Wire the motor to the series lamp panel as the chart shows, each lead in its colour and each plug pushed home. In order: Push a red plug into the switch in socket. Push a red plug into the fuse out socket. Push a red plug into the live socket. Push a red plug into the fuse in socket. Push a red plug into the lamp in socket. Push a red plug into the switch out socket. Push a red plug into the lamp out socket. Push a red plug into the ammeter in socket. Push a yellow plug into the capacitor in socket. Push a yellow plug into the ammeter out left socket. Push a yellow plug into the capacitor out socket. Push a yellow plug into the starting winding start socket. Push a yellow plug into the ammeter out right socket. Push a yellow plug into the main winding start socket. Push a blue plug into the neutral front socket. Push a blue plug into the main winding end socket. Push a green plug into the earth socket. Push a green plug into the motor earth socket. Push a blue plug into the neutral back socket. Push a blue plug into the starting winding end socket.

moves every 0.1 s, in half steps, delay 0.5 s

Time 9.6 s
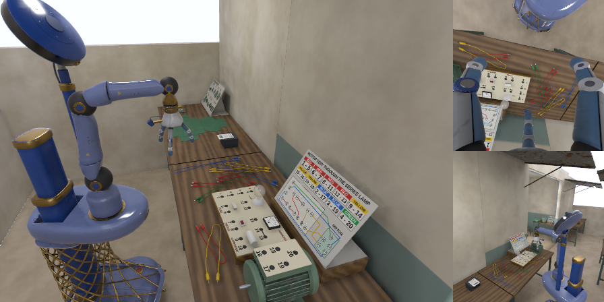C529 R444628501500600500501500600142t500418647i571541647m429541647e367577481

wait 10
R500496500
R500484500e500484500
R500468500e500466500
R500454500e500456500
R500446500e503456501
R500448500e502456499
R500454500e500456500
R500458500e500458500
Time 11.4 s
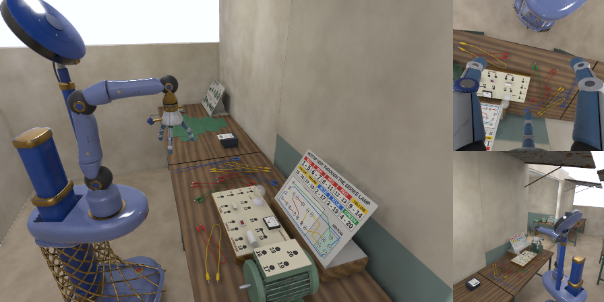C529 R444624501500600500501500600142t500418647i571541647m429541647e367574481

R500460500e500458500
R500458500e500458500
R500458500e500458500
R500464500e498458501
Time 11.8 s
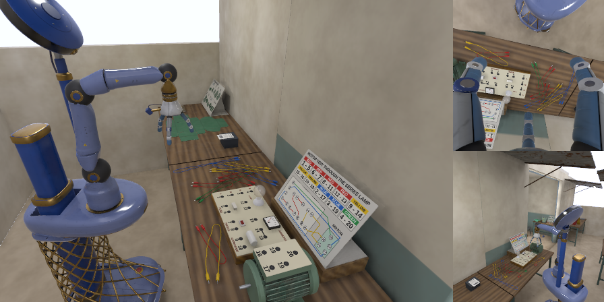C529 R444613501501600500501500600142t500418647i571541647m429541647e367565481

R500476500e497462499
hold
hold
hold
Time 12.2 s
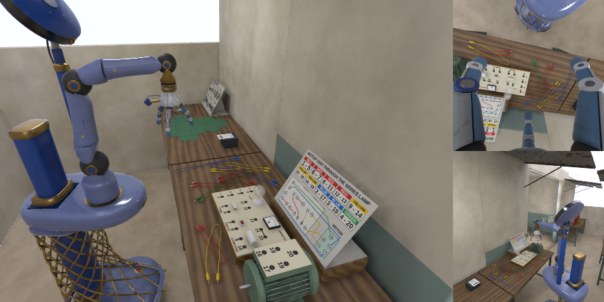C529 R445605501500600500501500600142t500418647i571541647m429541647e367558481

hold
hold
R501506497500508500500t500504500i496498500m504498500
R504518495500520500500t500510500i491495500m508495500
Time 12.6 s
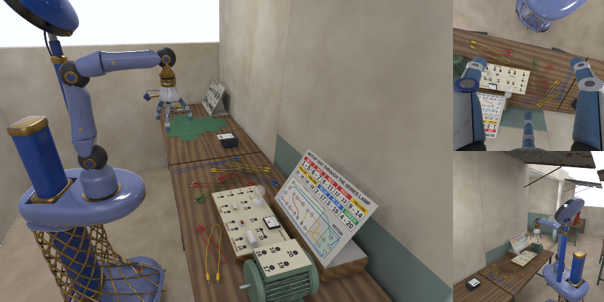C529 R445601501500600500501500600142t500418647i571541647m429541647e367551481

R509532491500536500500t500512500i490494500m510494500
R512546489500550500500t500510500i491495500m509495500
R516558487500564500500t500507500i491495500m509495500
R517566484500572500500t500505500i491495500m509495500
R518570483500576500500t500505500i491495500m509495500
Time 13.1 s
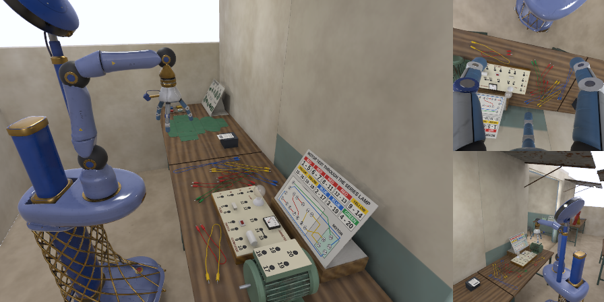C529 R445602500501600500506500600142t500421647i568539647m432539647e367551481

R517570484499576498500t500506500i491495500m509495500
R516570483499578498500t500507500i491495500m509495500
R517568482500578500500t500508500i491494500m510494500
R518568483500576500500t500508500i490494497m510494498
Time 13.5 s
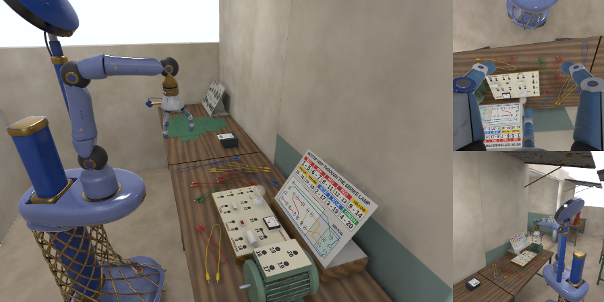C529 R448613498500600500545500590114t500434647i556532647m444532647e369551481

R518570483499576498500t500508499i490494493m510494493
R517570484499576498500t500508500i490494489m510494489
R517570484501576497500t500509498i489494488m510494488
R518570483501578497500t500511493i490495492m510495492
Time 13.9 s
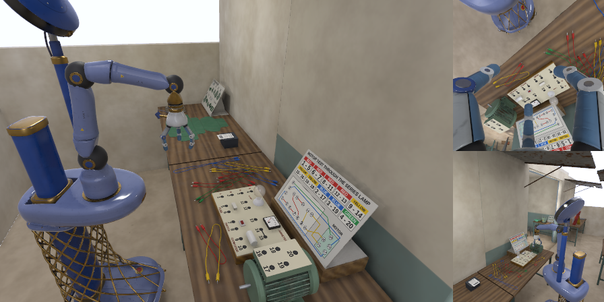C529 R451629494500600500586500551092t500442647i545526647m455526647e374552481

R517568484499578498500t500512489i491495496m509495496
R517568484500576500500t500512488i495497499
R517570484500576500500t500511493i496497500m504497500
R518570483499578498500t500508497i497498500m503498500
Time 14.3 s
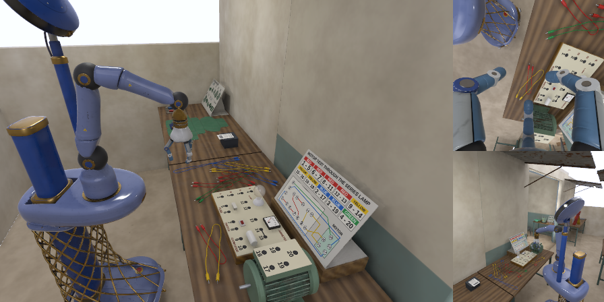C529 R455644491499600500600501496064t500452647i531518638m469518638e381553482

R518570483499576498500t500506499
R517570484499576498500t500505500
R517568484499576498500t500496502
R517568484499576498500t500502500
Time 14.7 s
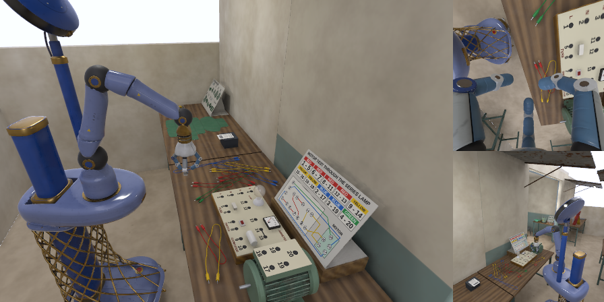C529 R459659488499600500582501442038t500468634i521512632m479512632e391556483

R518570483499576498500
R518570483499576498500
R518568483499576498500
R518568483499578498500t500501500
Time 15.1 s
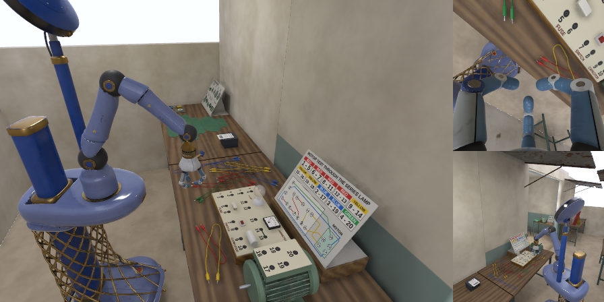C529 R463675484499600500537500407029t500476633i519511632m481511632e402561485

R517570484499576498500
R518570486499576498500
R517568484499572498500
R514562488499560498500
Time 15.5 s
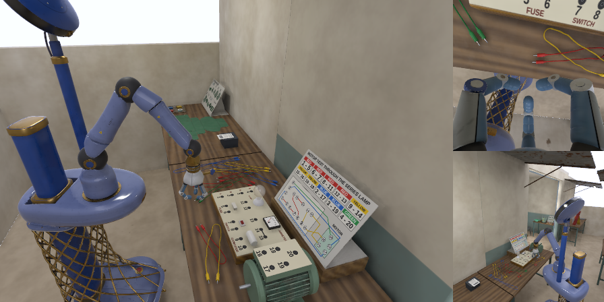C529 R467690481499600500480500402028t500477633i519511632m481511632e414569489

R510552490499548498500
R506536494501530497500
R503522496501514497500
R500510500500506500500
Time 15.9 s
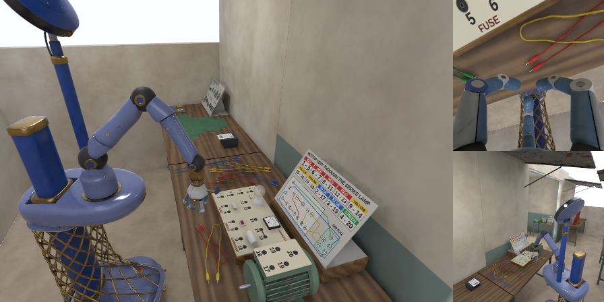C529 R471705477499600500430499428028t500478633i519511632m481511632e425580492

hold
R500500500
hold
hold
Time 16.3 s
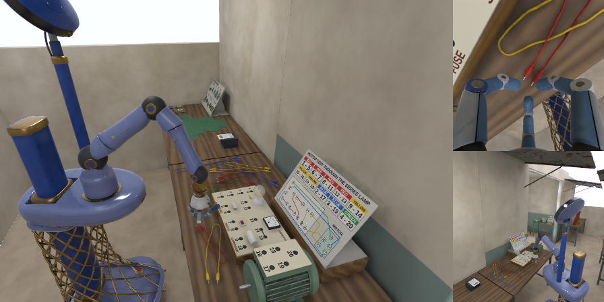C529 R473715475500600500412500453028t500478633i519511632m481511632e430586493

hold
R503510496499498498500
R508522494499496498500
R510534490500496500500
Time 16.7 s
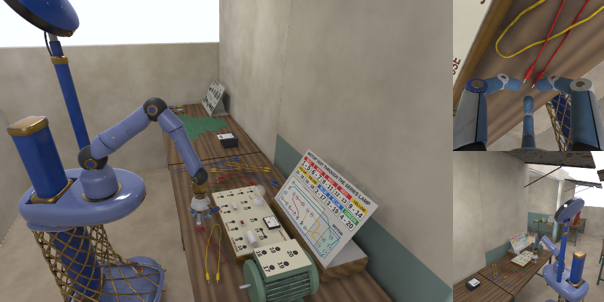C529 R473716475499600500411500454028t500478633i519511632m481511632e431587493

R510542488502494499500
R506540490
R503530494
R497518495
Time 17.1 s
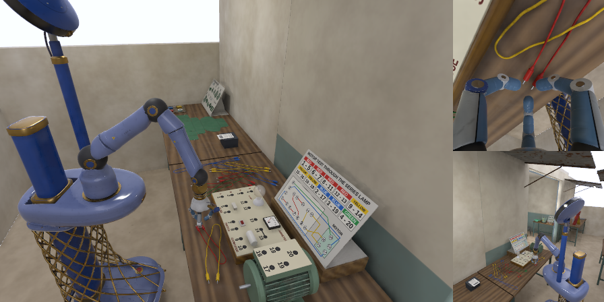C529 R473717475500600500412500453028t500478633i519511632m481511632e431587493

R493510495
R487504493
R487504493
R494506497i501501501m499501501
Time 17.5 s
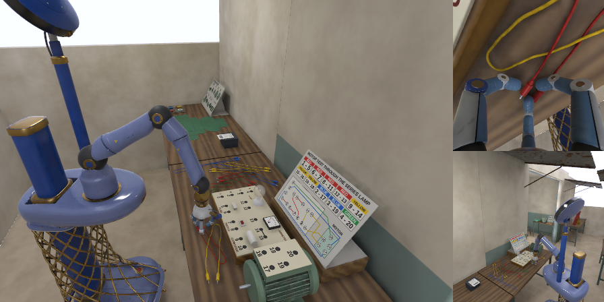C529 R475726473500600500413500451028t500478633i519511632m481511632e436595490

R500508500
R503508501m499502501
R503510501t500499501i501501502
Rm499501502
